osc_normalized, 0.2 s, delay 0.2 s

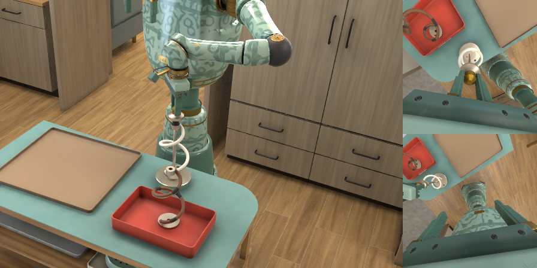R 284 23 518, 0 0 -100, 0 -100 0, 110. L 365 273 291, 0 0 -100, -49 -87 0, 25. Base. Camera 1405 1222 1108, -66 -53 -54, -66 75 6

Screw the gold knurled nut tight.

[0.000, 0.000, 0.000, 0.000, 0.000, 0.000, -1.00, 0.000, 0.000, 0.000, 0.000, 0.000, -0.676, 0.71, 0.000, 0.000, 0.000]
